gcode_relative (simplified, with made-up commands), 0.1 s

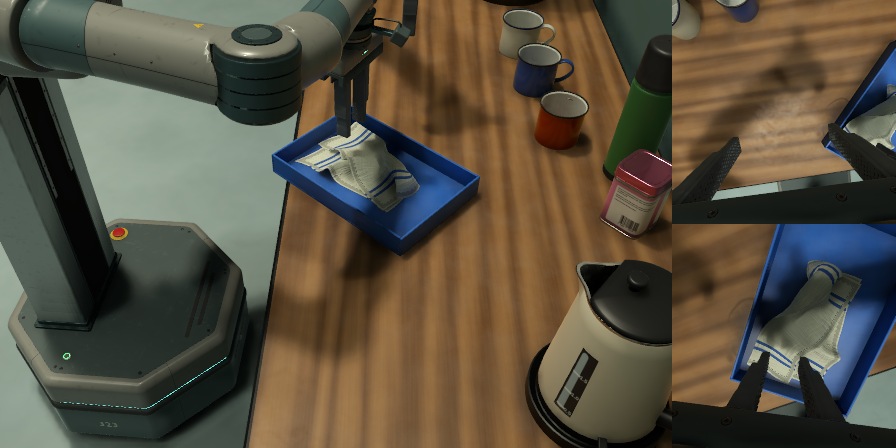R 572 -60 871, 0 0 -100, -47 -88 0, 42. L 665 129 996, 0 0 -100, 0 -100 0, 128. Camera 633 -1077 1624, -6 71 -70, 100 8 0

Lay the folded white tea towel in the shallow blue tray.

T1 G91 G1 X-3.3 Y-2.0 Z1.9 A0.0 B-0.1 C4.3 S42.1
